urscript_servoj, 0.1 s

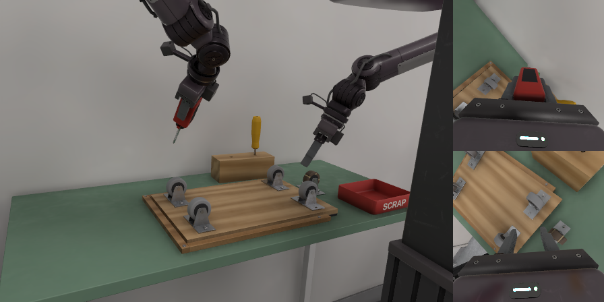R joints 39 44 -82 96 -37 -19 -112, 393 -64 105, 13 44 -89, 78 -60 -18, 50. L joints 88 69 -142 127 10 -55 -30, 443 261 246, 71 7 -71, 58 -63 52, 42. Torso joints 946. Base. Camera -422 479 371, 91 -34 -25, -34 -94 4
servoj([0.6826, 0.7637, -1.4377, 1.6739, -0.6471, -0.3367, -1.9587]) # right
rq_move(140) # right
servoj([1.5430, 1.2018, -2.4817, 2.2080, 0.1716, -0.9649, -0.5253]) # left
rq_move(158) # left
set_torso([0.946])
set_base([0.000, 0.000, 0.0000])

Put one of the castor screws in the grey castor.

servoj([0.7006, 0.7169, -1.4096, 1.6312, -0.7339, -0.4168, -1.8020]) # right
servoj([1.5442, 1.2034, -2.4842, 2.2105, 0.1779, -0.9660, -0.5307]) # left
rq_move(181) # left
set_base([0.000, 0.000, 0.0001])
